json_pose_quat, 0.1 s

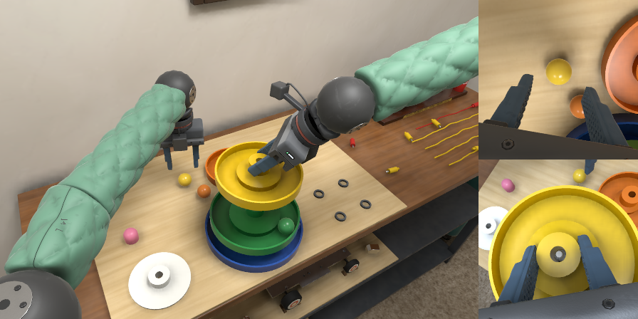R 639 -249 228, 58 21 -79, 34 -94 0, 43. L 869 -238 86, 0 0 -100, -64 -77 0, 54. Camera 346 165 686, 48 -57 -67, -75 -66 3
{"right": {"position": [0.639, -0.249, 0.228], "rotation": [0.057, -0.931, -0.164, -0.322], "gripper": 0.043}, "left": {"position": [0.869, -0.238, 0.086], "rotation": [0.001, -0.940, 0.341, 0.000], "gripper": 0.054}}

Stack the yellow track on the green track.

{"right": {"position": [0.639, -0.248, 0.208], "rotation": [0.058, -0.931, -0.164, -0.322], "gripper": 0.032}, "left": {"position": [0.869, -0.238, 0.083], "rotation": [0.002, -0.940, 0.341, 0.000]}}
